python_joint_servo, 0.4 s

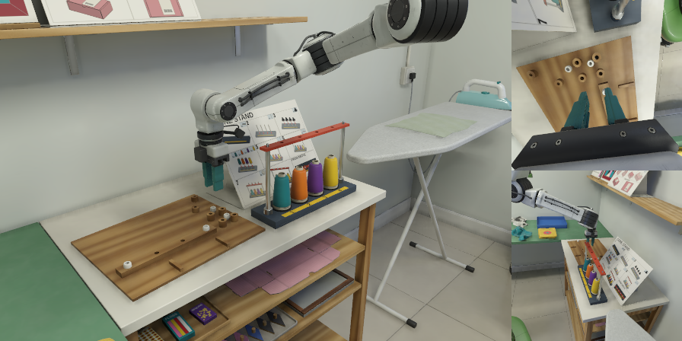R joints 45 75 -112 104 70 -73 -5, 825 11 941, -1 0 -100, -94 34 1, 30. Torso joints 584. Base. Camera 218 852 1396, 45 -81 -38, -88 -48 -2
arm.servo_j([0.790, 1.308, -1.959, 1.816, 1.213, -1.280, -0.092])
arm.gripper.move(0.030)
torso.move(0.584)
base.move(0.000, 0.000, 0.000)

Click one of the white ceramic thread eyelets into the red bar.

arm.servo_j([0.668, 1.193, -2.000, 1.679, 1.123, -1.216, -0.057])
torso.move(0.583)
